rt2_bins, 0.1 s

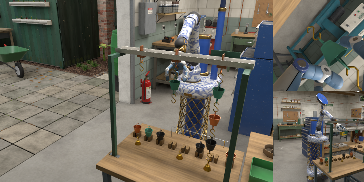R 665 97 507, 70 20 -68, 64 23 73, 68, tips 0 28 102, 42 24 147, -43 24 147. Base. Camera 1788 507 910, -80 -47 -37, -51 86 0

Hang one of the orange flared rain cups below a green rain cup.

0 121 136 115 128 129 126 134 128 128 128 128 128 128 128 128 128 128 128 128
